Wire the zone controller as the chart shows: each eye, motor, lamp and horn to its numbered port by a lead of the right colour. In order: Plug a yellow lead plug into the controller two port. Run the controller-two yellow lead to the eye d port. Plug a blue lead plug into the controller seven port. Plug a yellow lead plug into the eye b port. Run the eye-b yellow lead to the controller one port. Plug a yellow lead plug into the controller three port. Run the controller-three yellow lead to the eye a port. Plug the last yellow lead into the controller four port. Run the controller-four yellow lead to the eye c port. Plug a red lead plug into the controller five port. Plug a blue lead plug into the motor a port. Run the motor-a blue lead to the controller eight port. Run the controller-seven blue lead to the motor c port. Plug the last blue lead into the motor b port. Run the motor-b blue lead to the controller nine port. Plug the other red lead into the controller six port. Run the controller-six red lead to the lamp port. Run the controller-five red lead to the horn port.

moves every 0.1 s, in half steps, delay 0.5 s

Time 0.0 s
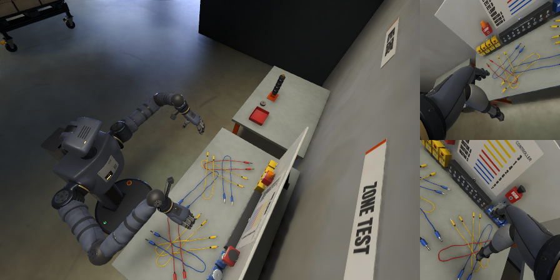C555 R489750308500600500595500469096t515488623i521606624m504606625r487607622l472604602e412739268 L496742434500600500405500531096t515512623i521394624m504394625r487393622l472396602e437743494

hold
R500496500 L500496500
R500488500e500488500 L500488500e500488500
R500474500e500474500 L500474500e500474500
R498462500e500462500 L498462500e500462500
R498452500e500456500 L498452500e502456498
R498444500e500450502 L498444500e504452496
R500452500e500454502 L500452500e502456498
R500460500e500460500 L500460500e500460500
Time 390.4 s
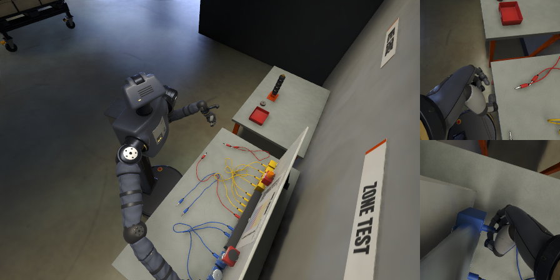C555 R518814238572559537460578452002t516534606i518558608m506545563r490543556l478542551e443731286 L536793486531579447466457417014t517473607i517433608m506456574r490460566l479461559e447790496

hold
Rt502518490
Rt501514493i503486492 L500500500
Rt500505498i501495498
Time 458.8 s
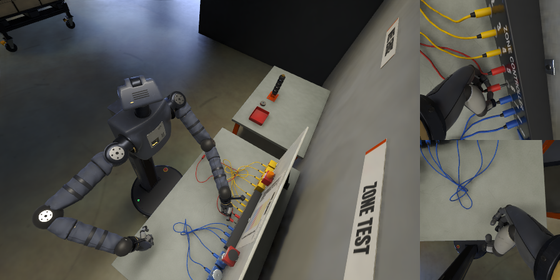C555 R447792296504564577543568441013t517527606i517567608m506543574r490540566l479539560e364712295 L561814318503554416468421448002t516466606i518442608m506455563r490457556l478458551e522757417

L525492480e494472469
L521492482
hold
hold
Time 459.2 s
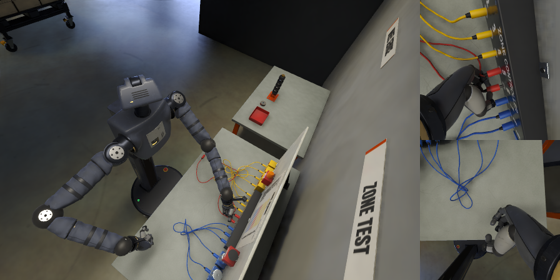C555 R447792296504564576543568441013t517527606i517567608m506543574r490540566l479539560e364712295 L563815316504554416469421447002t515466605i518442608m506455563r490457556l478458551e522754414

hold
L504494497
L495498504e520502522
L495500504
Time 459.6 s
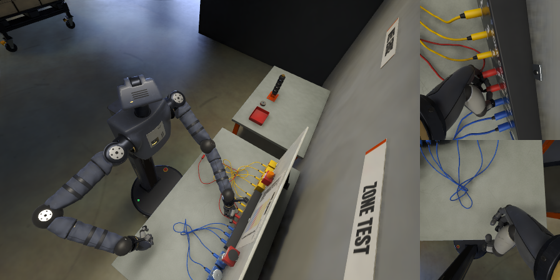C555 R447792296504564577543568441013t517527606i517567608m506543574r490540566l479539560e364712295 L566814314504554416469421448002t515465605i518442608m506455563r490457556l478458551e521750410

L496498503
hold
hold
hold
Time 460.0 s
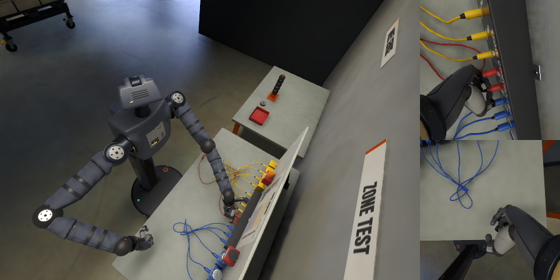C555 R447792296504564577543568441013t517527606i517567608m506543574r490540566l479539560e364712295 L566814315504554416469420448002t516466605i518442608m506455563r490457556l478458551e522751411

Lt502487493i503512492m500500503r500501502l500501501
Lt501498499i500501497m500501506r500502505l500501503
Lt501506501i498493499m500503509r500504507l501503506
Lt499507501i495492499m500501508r500502508l501502507
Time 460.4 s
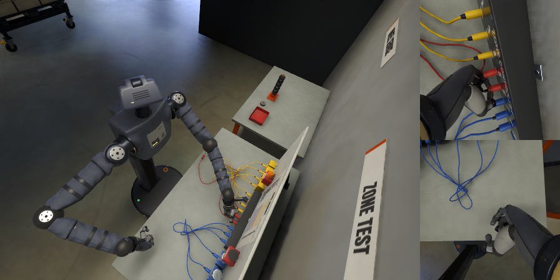C555 R447792296504564577543568441013t517527606i517567608m506543574r490540566l479539560e364712295 L565814315504554416468421448002t517466606i518442608m506455563r490457556l478458551e524751413

Lt499508501i497492500m500500506r500501507
Lt499503500i498495500r500499505
Lr500499504l500500501
Lt500499499
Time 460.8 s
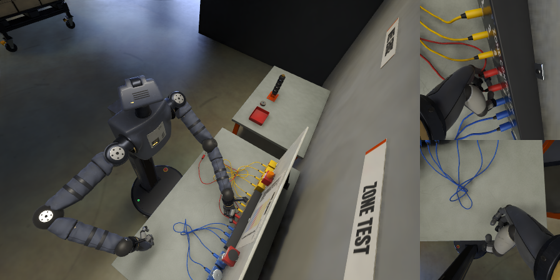C555 R447792296504564577543568441013t517527606i517567608m506543574r490540566l479539560e364712295 L565815315503554416469420448003t518466606i522441609m506456566r490458558l478459552e524751414

Li499501500
L503502499
Li499502500r500500499
Li500502500
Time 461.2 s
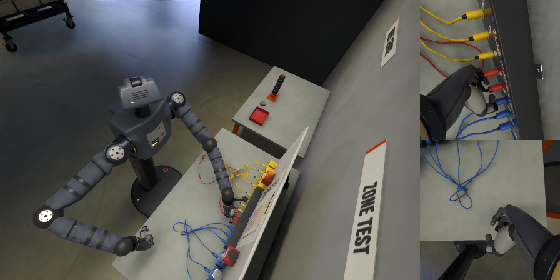C555 R447792296504564577543568441013t517527606i517567608m506543574r490540566l479539560e364712295 L565814315504554416468421448015t517474607i517431608m506457574r490460566l479461559e524751414

L497502501i500503500
L494502503r500500499e509498509
L486502508
L479500513i500502500
L470500518
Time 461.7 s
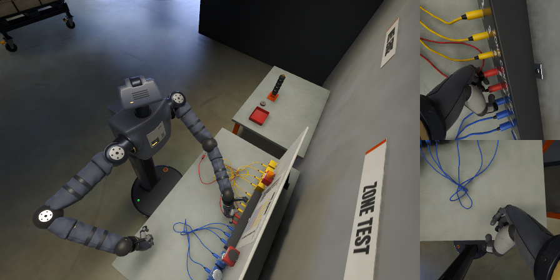C555 R447792296504564577543568441013t517527606i517567608m506543574r490540566l479539560e364712295 L565814315504554416468421448015t517473606i517431608m506457574r490459568l479461559e524751414

L468500521i500501500
L470498525i500499500r499501499
L476492528
L476486535r500500499
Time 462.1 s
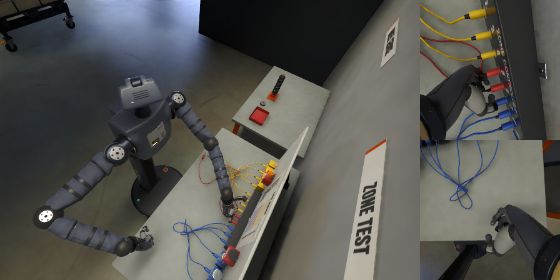C555 R447792296504564577543568441013t517527606i517567608m506543574r490540566l479539560e364712295 L563814316503554416468421448013t517473606i517433608m506457574r490460567l479461559e525751416

L473476540
L469464544
L460458544e511514550
L456460538r500500501e494530540
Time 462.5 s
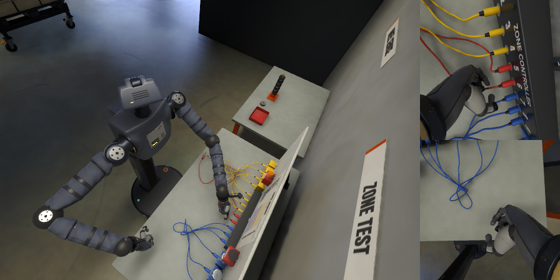C555 R447792296504564577543568441013t517527606i517567608m506543574r490540566l479539560e364712295 L557814321504554416468421448013t517473606i517433608m506457574r490460566l478461559e528754423

L456464530e482538529
L465472522e481532517
L479482513e486520508
L492492507e494510503
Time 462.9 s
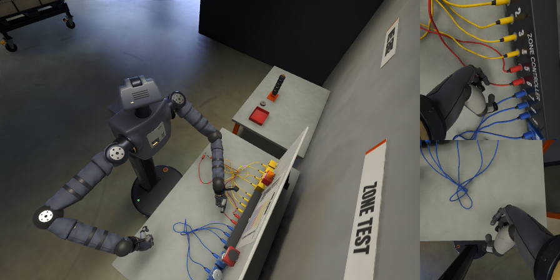C555 R447792296504564577543568441013t517527606i517567608m506543574r490540566l479539560e364712295 L550808330504554416468421448013t517473606i517433608m506457574r490460566l478461559e532756434

hold
L500500500
hold
hold
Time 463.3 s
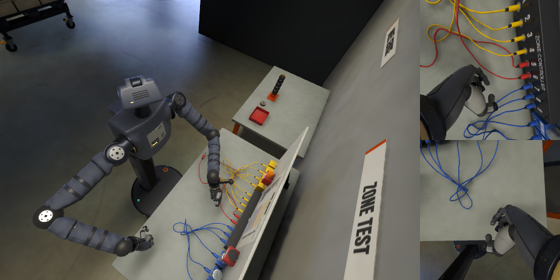C555 R447792296504564577543568441013t517527606i517567608m506543574r490540566l479539560e364712295 L542801336503554416468421448013t517473606i517433608m506457574r490460566l478461559e530763441

L500498504503506499500
L500496512504514497500e500504509
L503494520507528495500e499506518
L501494528510538494500
L502490533509548491500
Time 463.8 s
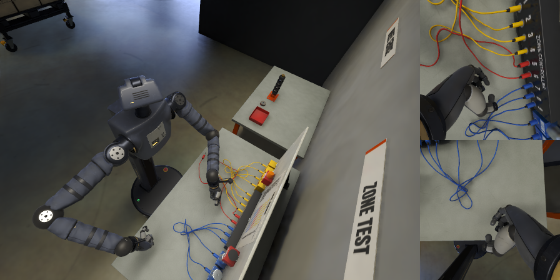C555 R447792296504564577543568441013t517527606i517567608m506543574r490540566l479539560e364712295 L542800336503554416468421448013t517473606i517433608m506457574r490460566l478461559e529764441

L502490538510556490500
L503490540511560488500
L503490540509560487500
L503490540508560486500e526468540
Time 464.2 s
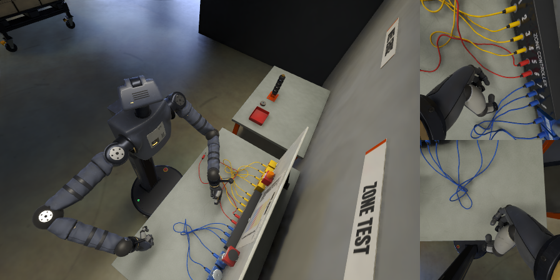C555 R447792296504564577543568441013t517527606i517567608m506543574r490540566l479539560e364712295 L541800339495557418461423449013t517473606i517433608m506457574r490460566l478461559e529764444

L501490539506560485500e523468538
L503492540504560484500e518472537
L501496539502560483500e514476537
L501498539500558484500
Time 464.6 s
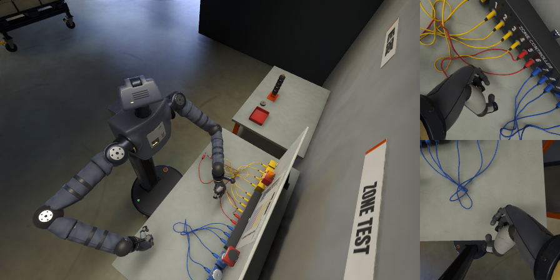C555 R447792296504564577543568441013t517527606i517567608m506543574r490540566l479539560e364712295 L541798347470564429438430464013t517473606i517433608m506457574r490460566l478461559e534760451

L501500539500558484500
L501500539497560485500
L502498538495560484500
L502498538494560485500
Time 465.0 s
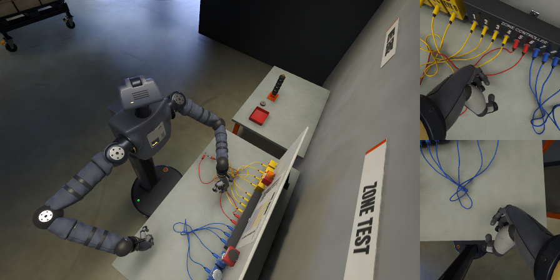C555 R447792296504564577543568441013t517527606i517567608m506543574r490540566l479539560e364712295 L540796356451571450421440492013t517473606i517433608m506457574r490460566l478461559e539754459

L502498538492560486500
L502500538489560487500
L501500539489558487500
L501500539488558489500
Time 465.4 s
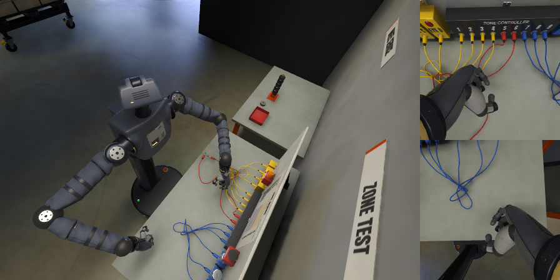C555 R447792296504564577543568441013t517527606i517567608m506543574r490540566l479539560e364712295 L540797365443578473418450528013t517473606i517433608m506457574r490460566l478461559e541750467

L499500538487560491500
L502500538486560492500
L502500538485560494500e500492516
L499500538484560496500
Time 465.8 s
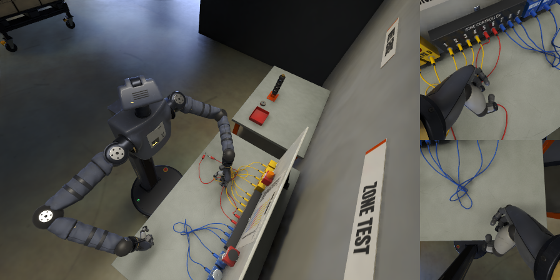C555 R447792296504564577543568441013t517527606i517567608m506543574r490540566l479539560e364712295 L541796374444583494434461564013t517473606i517433608m506457574r490460566l478461559e541747474

L499500538484560496500
L500500537485560498500
L500500537484560500500
L500500537483560502500
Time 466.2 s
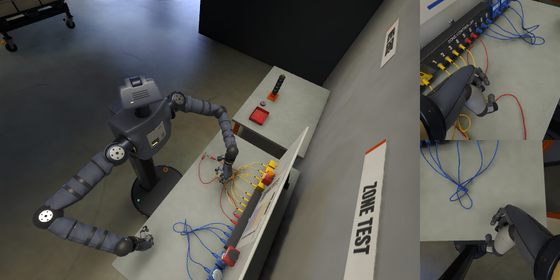C555 R447792296504564577543568441013t517527606i517567608m506543574r490540566l479539560e364712295 L541797383451587508466472590013t517473606i517433608m506457574r490460566l478461559e541746479

L499500538484558505500
L499500534488552505500
L499500527490546506500
L499500518493534505500
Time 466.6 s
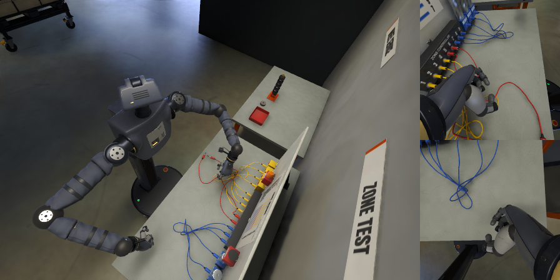C555 R447792296504564577543568441013t517527606i517567608m506543574r490540566l479539560e364712295 L542797391460590518507483598013t517473606i517433608m506457574r490460566l478461559e540746481

L499500513495522502500
L501500507497510501500
hold
hold
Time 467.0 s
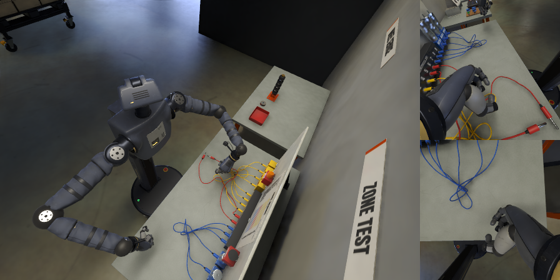C555 R447792296504564577543568441013t517527606i517567608m506543574r490540566l479539560e364712295 L542797399466591523547495588013t517473606i517433608m506457574r490460566l478461559e540747479

hold
B500500505
B500500518
R502500501 B500500537
